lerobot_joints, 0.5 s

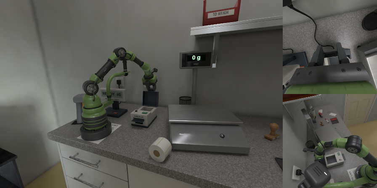R joints -55 41 84 17 40 115, 213 383 200, 0 46 -89, 100 -1 0, 38. Camera 572 -556 419, -42 87 -25, 91 42 -5
{"j1.pos": -54.9, "j2.pos": 41.5, "j3.pos": 83.6, "j4.pos": 16.9, "j5.pos": 40.4, "j6.pos": 115.1, "grip.pos": 40}

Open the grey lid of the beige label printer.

{"j1.pos": -53.7, "j2.pos": 38.1, "j3.pos": 86.8, "j4.pos": 18.5, "j5.pos": 40.7, "j6.pos": 113.8, "grip.pos": 83}
